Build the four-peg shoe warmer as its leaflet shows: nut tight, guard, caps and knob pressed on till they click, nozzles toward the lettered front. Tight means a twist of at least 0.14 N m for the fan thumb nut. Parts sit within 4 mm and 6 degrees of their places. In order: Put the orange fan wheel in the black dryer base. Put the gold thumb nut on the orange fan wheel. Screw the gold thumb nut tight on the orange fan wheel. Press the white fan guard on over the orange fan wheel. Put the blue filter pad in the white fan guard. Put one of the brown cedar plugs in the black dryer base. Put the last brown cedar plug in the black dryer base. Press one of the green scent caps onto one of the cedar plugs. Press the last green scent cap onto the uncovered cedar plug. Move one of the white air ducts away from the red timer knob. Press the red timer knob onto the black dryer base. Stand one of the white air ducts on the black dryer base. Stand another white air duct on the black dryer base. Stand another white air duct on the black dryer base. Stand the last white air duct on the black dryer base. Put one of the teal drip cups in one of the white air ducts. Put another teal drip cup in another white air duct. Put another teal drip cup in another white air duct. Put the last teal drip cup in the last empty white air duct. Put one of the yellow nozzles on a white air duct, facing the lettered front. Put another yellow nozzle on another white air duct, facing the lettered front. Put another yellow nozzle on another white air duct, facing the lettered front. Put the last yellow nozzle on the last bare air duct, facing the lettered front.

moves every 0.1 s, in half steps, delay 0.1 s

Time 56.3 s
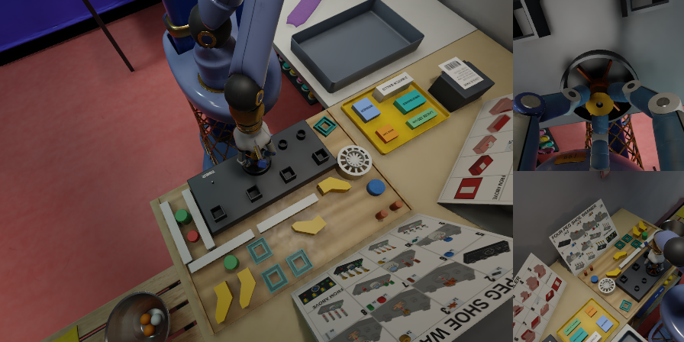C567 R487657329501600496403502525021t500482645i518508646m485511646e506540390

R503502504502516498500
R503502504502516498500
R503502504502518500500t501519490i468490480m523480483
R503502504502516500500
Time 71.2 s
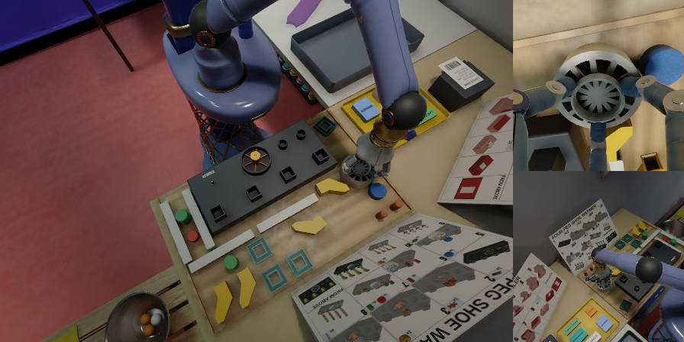C567 R561665321499600498480498402050t500466647i529516647m472516647e528562385

Rt500522492i474485488m524486489
Rt500523491i472484486m526485487
hold
Ri474484487
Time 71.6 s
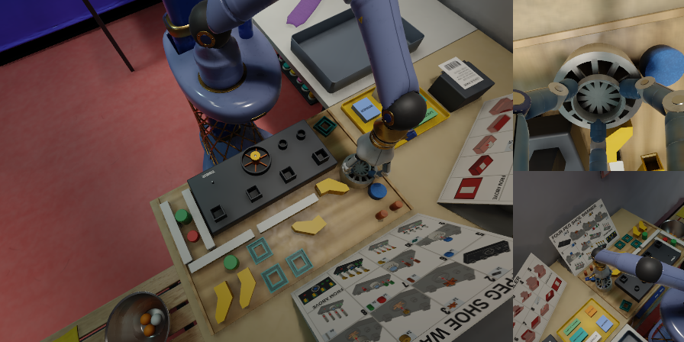C567 R561665321499600498480498402046t500469646i526516646m473515646e528562385

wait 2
R500484500
R498466500
R488440504
R473418506
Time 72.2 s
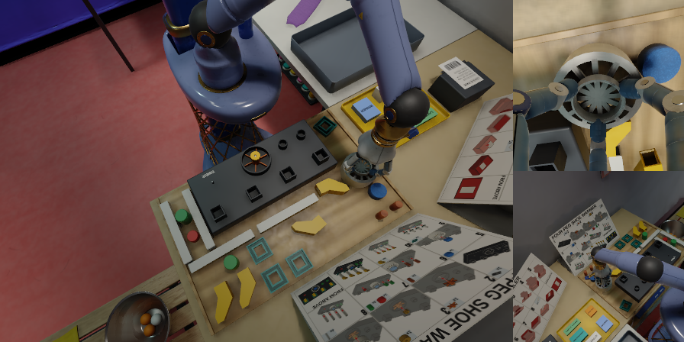C567 R561661321499600498480498402046t500469646i526516646m473515646e526558387

R445410508502500502500
R419416511502498502500
R401434512502498502500e437438523
R389450513504498501500
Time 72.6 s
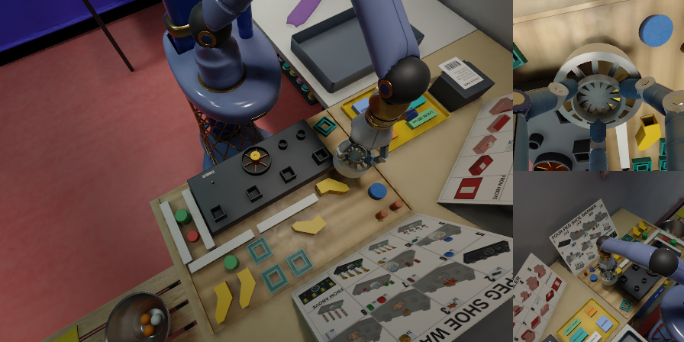C567 R550644323500600499481499402046t500469646i526516646m473515646e516547390

R383464514i475483487m527486487
R379472513500500502500
R377480513498502502500
R374488511498502502500
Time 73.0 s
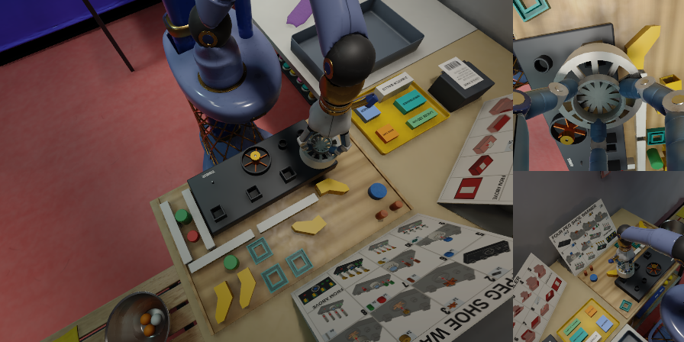C567 R526635326500600500482500402046t500469646i527515646m473516646e499535394

R374500509e414472506
R378510507e422480503
R396518504500500502500e443488496
R416526504e469494494
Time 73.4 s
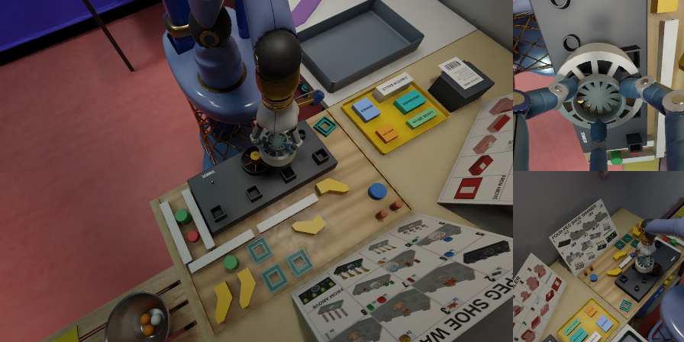C567 R499635328500600499481499402046t500469646i527515646m473516646e479528395

R448528501e503500492
R478526499
R494518499
hold
